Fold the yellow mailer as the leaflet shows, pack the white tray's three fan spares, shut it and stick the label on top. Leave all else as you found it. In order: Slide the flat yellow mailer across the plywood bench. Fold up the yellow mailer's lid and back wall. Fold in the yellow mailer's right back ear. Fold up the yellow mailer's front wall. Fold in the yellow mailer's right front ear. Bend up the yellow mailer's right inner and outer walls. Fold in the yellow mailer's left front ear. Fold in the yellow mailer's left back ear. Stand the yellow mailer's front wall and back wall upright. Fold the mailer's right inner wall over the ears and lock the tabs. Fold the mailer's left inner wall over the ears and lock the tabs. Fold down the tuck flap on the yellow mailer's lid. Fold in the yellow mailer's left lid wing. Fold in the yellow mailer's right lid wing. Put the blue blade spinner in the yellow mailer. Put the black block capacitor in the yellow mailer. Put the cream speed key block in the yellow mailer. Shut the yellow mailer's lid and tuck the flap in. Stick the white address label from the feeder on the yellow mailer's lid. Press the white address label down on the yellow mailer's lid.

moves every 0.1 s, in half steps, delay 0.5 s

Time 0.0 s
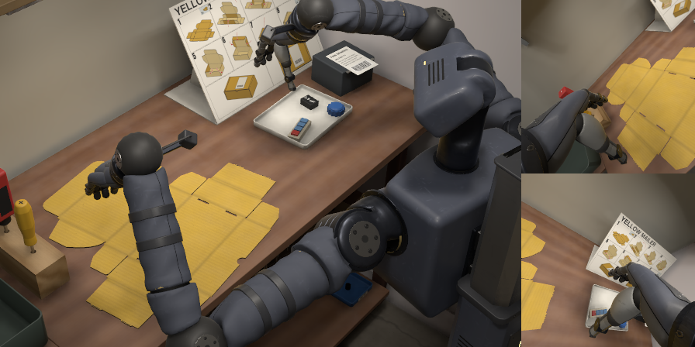C541 R508756627500600500442500581096t515488623i521606624m504606625r487607622l472604602e593734638 L440758521500600500558500419096t515512623i521394624m504394625r487393622l472396602e474766450

hold
B498500497
B494500489
B488500477
R504498500 L503498501 B482501465
B476501454
B470501445
B466502438
R504498498 L502498499 B463502430
B460503426
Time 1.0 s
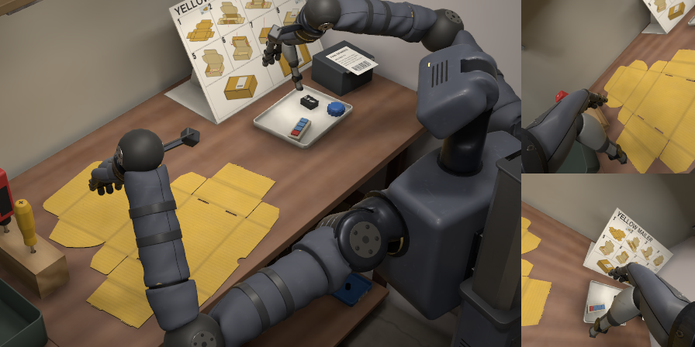C541 R515756628500600500445500584096t515488623i521606624m504606625r487607622l472604602e598734636 L442758525500600500555500416096t515512623i521394624m504394625r487393622l472396602e474766452

B458503423
B457503421
B457503422
B457503422
B459503425
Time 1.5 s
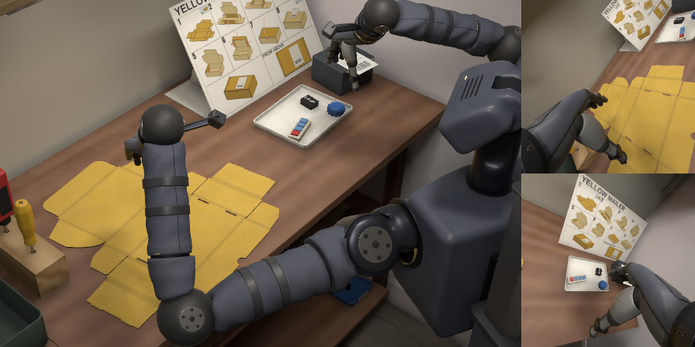C541 R550755628500600500465500594096t515488623i521606624m504606625r487607622l472604602e630734618 L455758544500600500535500406096t515512623i521394624m504394625r487393622l472396602e470766465

B462503431
B466502438
B471502447
R496500502 B476502455
L498502501 B481501465
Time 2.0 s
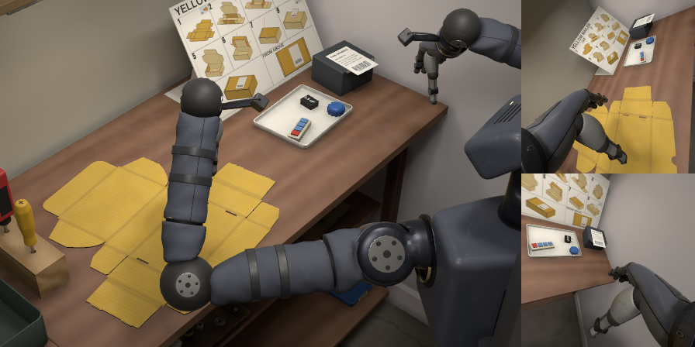C541 R593755615500600500494500600096t515488623i521606624m504606625r487607622l472604602e667735583 L479758563500600500506500400096t515512623i521394624m504394625r487393622l472396602e469766483

R498502501 B486501477
L497500499 B493501487
R496500502 L497500499 B498501497
B501501508
B502501518
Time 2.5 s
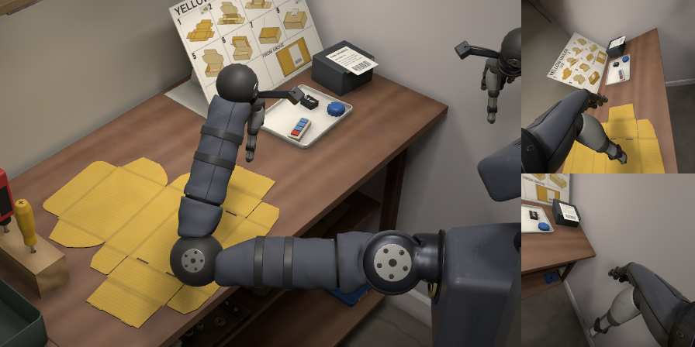C541 R621755599500600500515500599096t515488623i521606624m504606625r487607622l472604602e688735550 L498757572500600500485500401096t515512623i521394624m504394625r487393622l472396602e472766497

L499500498 B502501527
R496500497 L496500497 B502501536
R497500499 B503501545
L499500498 B504501554
R498500501 L499500498 B504501560
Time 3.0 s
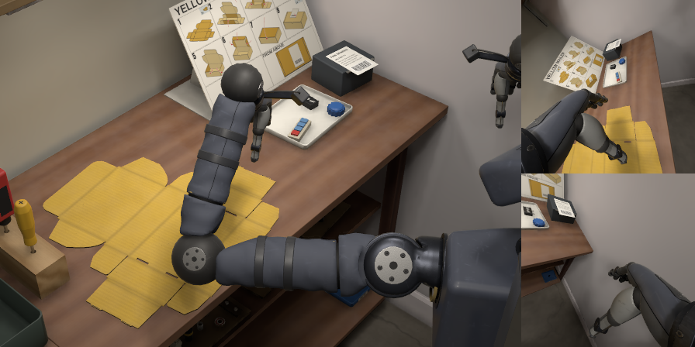C541 R622756597500600500516500599096t515488623i521606624m504606625r487607622l472604602e690734544 L499758571500600500484500401096t515512623i521394624m504394625r487393622l472396602e473766498

B504501566
B504501571
L499500498 B505501576
R499500498 B505501579
B505501581
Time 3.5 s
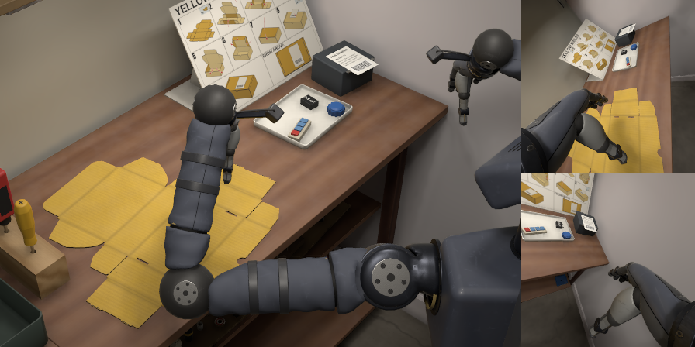C541 R600756599500600500500500600096t515488623i521606624m504606625r487607622l472604602e677734557 L483758554500600500500500400096t515512623i521394624m504394625r487393622l472396602e469766479

B505501582
B505501582
B505501581
B504501578
B504501574
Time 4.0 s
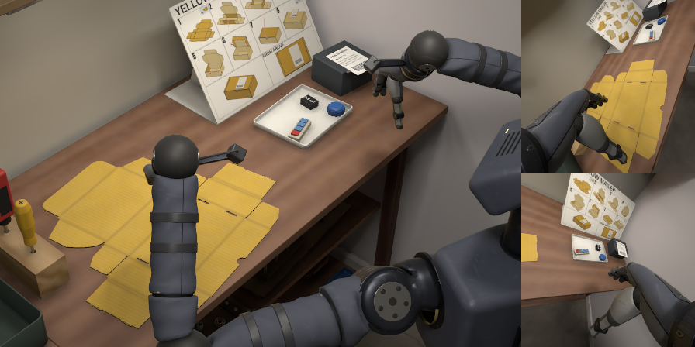C541 R562756595500600500473500596096t515488623i521606624m504606625r487607622l472604602e649734575 L462758518500600500527500404096t515512623i521394624m504394625r487393622l472396602e470766444

B504501569
B504501564
R501500502 B503501557
B503501550
B502501542
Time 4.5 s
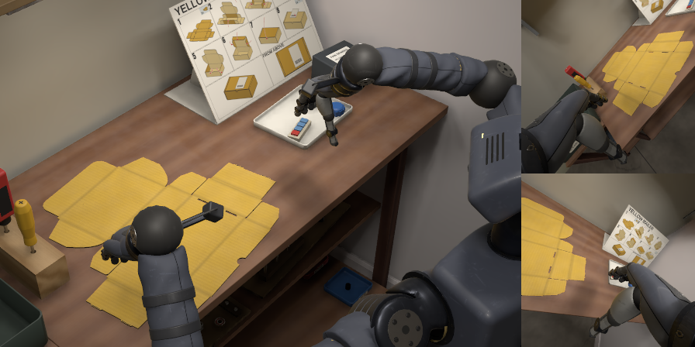C541 R525756578500600500445500584096t515488623i521606624m504606625r487607622l472604602e613734585 L452758475500600500555500416096t515512623i521394624m504394625r487393622l472396602e482766406

L501498502 B501501533
R502500504 B501501524
L502498504 B501501515
R502500504 L500500504
hold
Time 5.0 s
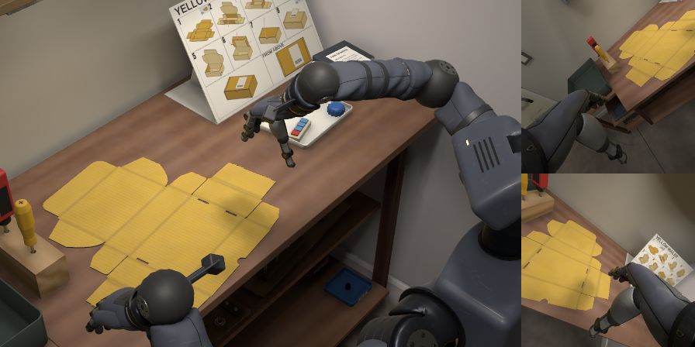C541 R502755560500600500429500570096t515488623i521606624m504606625r487607622l472604602e585734585 L453758444500600500571500430096t515512623i521394624m504394625r487393622l472396602e498767382

hold
hold
hold
hold
hold
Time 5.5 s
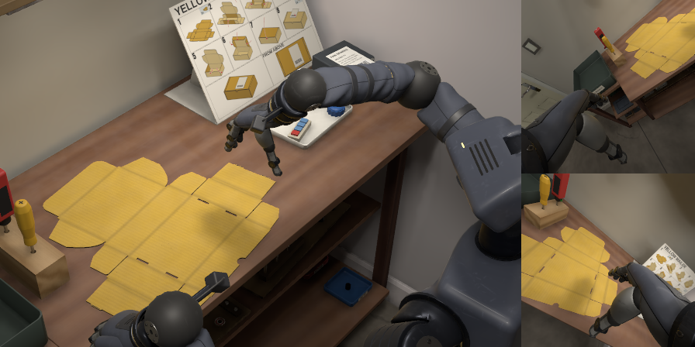C541 R497756554500600500424500566096t515488623i521606624m504606625r487607622l472604602e576734584 L454758435500600500576500434096t515512623i521394624m504394625r487393622l472396602e504766374

R500498500 L500498500 B500500500
R500492500e500492500 L500492500e500492500
R500480500e500480500 L500480500e500480500
R502466499e500466500 L503466501e500466500
R503456501e500458500 L503456501e498458501
R502448499e499452498 L500446500e496452502
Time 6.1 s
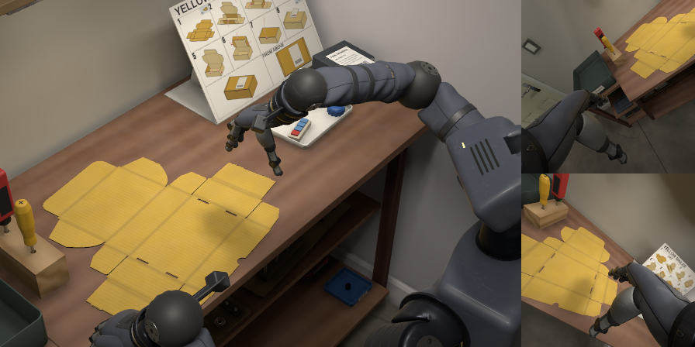C541 R497755554500600500425500566096t515488623i521606624m504606625r487607622l472604602e577734584 L454758435500600500576500434096t515512623i521394624m504394625r487393622l472396602e504766374

R500446500e501450497 L500446500e495450503
R500454500e499456498 L500456500e498456501
R500460500e500460500 L500460500e500460500
R500460500e500460500 L500458500e500460500
R500460500e500460500 L502460499e500460500
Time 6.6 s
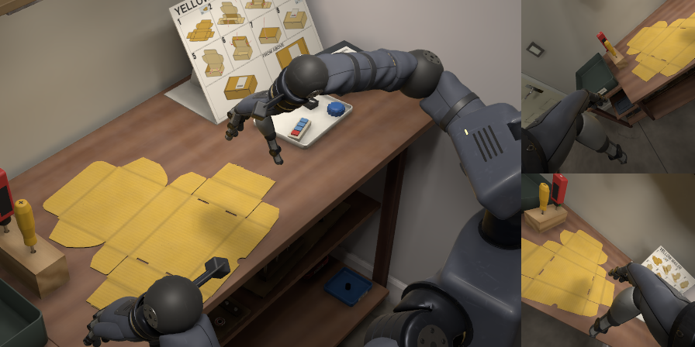C541 R497747554500600500424500566096t515488623i521606624m504606625r487607622l472604602e577728584 L455750435500600500576500434096t515512623i521394624m504394625r487393622l472396602e504760375

R500460500e500460500 L502462499e502460499
R500460500e500460500 L500460500e500460500
R500462500e501462502 L501462502e500460500
R500460500e501460502 L501460502e500460500
R501456502e500456500 L500456500e500456500
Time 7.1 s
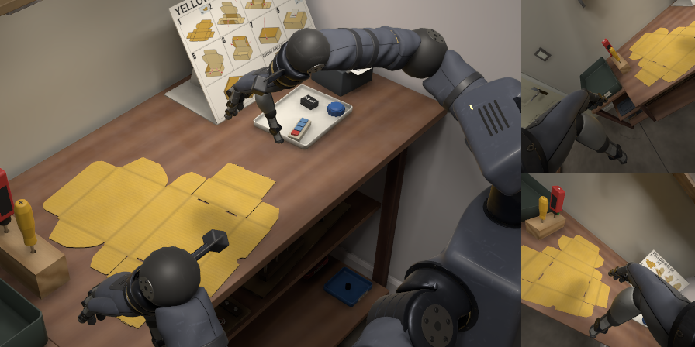C541 R497735554500600500424500566096t515488623i521606624m504606625r487607622l472604602e577716584 L454737435500600500575500434096t515512623i521394624m504394625r487393622l472396602e503748375

R503458501e500458500 L500456500e500458500
R502460499e500460500 L502460499e500460500
R500462500e500462500 L500462500e502462499
R500468500e499466503 L500470500e505466497
R500482500e500476504 L500482500e505476497
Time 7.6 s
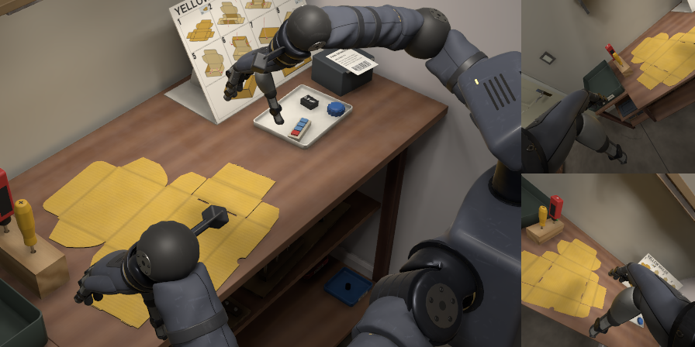C541 R497724554500600500424500566096t515488623i521606624m504606625r487607622l472604602e576705584 L454726436500600500576500434096t515512623i521394624m504394625r487393622l472396602e503737375

hold
hold
hold
hold
hold
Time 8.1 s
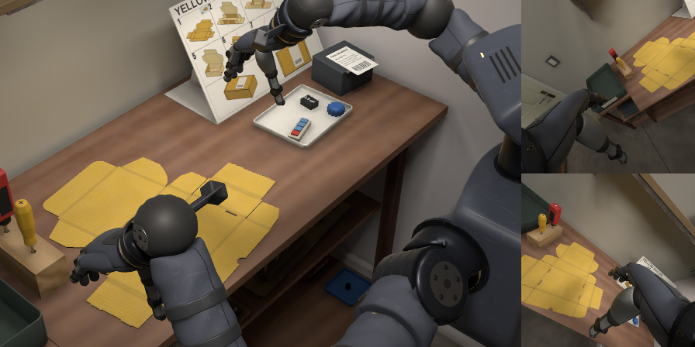C541 R497714554500600500424500566096t515488623i521606624m504606625r487607622l472604602e576695584 L454717435500600500575500434096t515512623i521394624m504394625r487393622l472396602e504726375

hold
R498500496496500502500
R495504489491500504500
R491508482483500506500e502508504
R487510473475500508500e503510505
R483510464465502510500e502516508
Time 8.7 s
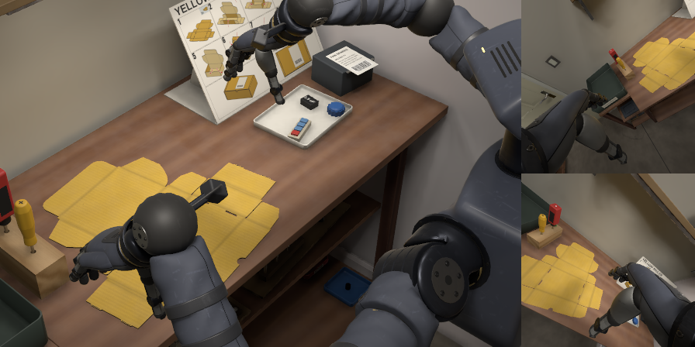C541 R497715554500600500424500566096t515488623i521606624m504606625r487607622l472604602e577693584 L454717435500600500575500434096t515512623i521394624m504394625r487393622l472396602e504725374

R482510453457504512500e500522509
R480508445449506514500e501528511
R479500439438508514500e504532513
R481490434428510512500e508534516
R483478433420512510500e508538516
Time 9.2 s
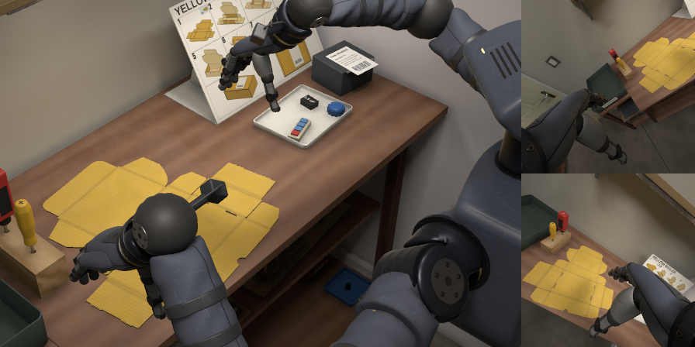C541 R494716549495599485424506565096t515488623i521606624m504606625r487607622l472604602e577695585 L454717435500600500575500434096t515512623i521394624m504394625r487393622l472396602e504725374

R486464434412516507500e508542516
R487450442403518502500e511546517
R489436454394520496500e510550515
R491424473387522490500e515554517
R491414495379520485500e517556516
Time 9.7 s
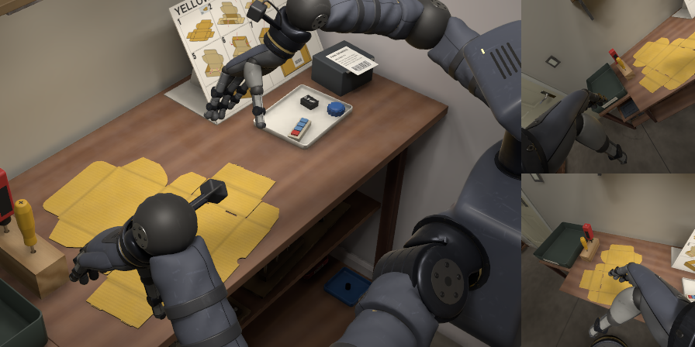C541 R488715531481575437427533560096t515488623i521606624m504606625r487607622l472604602e577703588 L454717435500600500575500434096t515512623i521394624m504394625r487393622l472396602e504726375

R490408520375518480500e515554513
R491410546372516475500e516558510
R488422568370512470500e518554509
R483438584368508466500e513548505
R478460597368504466500e509548500
